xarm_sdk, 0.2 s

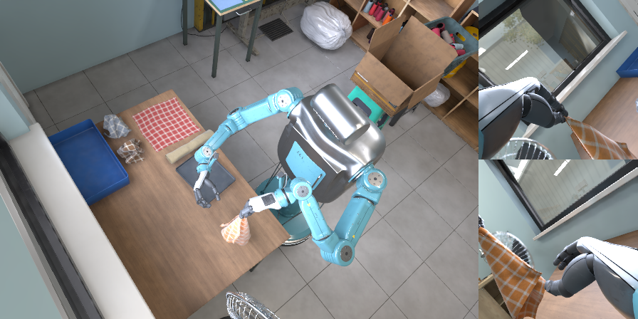R 564 -114 172, -3 98 -20, 99 6 12, 36, tips 15 22 124, 21 72 125, 4 72 125. L 562 45 372, 48 -13 -86, -83 23 -50, 0, tips 10 -40 124, 21 -43 123, 9 -51 127. Base. Camera 948 261 1505, -39 -31 -87, -78 61 13
right.set_servo_cartesian([564.2, -114.0, 171.7, 150.3, -76.5, 122.3])
right.set_gripper_position(316)
right.move_thumb(15.4, 21.6, 124.2)
right.move_index(21.1, 72.2, 125.4)
right.move_middle(4.3, 72.3, 124.9)
left.set_servo_cartesian([561.7, 45.4, 371.6, -149.8, 0.1, -105.5])
left.set_gripper_position(0)
left.move_thumb(10.1, -40.2, 124.1)
left.move_index(20.9, -42.5, 122.8)
left.move_middle(8.7, -50.9, 127.3)
base.move(0.0, 0.0, 0.0)

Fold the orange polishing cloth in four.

right.set_servo_cartesian([564.8, -115.1, 172.6, 147.2, -75.8, 126.8])
right.set_gripper_position(318)
right.move_thumb(15.3, 21.7, 124.2)
right.move_index(21.0, 72.3, 125.4)
right.move_middle(4.3, 72.3, 125.0)
left.set_servo_cartesian([561.6, 45.6, 372.7, -149.8, 0.1, -112.5])
left.set_gripper_position(1)
left.move_thumb(18.6, -66.8, 112.3)
left.move_index(18.4, -30.1, 116.6)
left.move_middle(4.8, -37.2, 120.4)
base.move(-0.1, 0.0, 0.0)
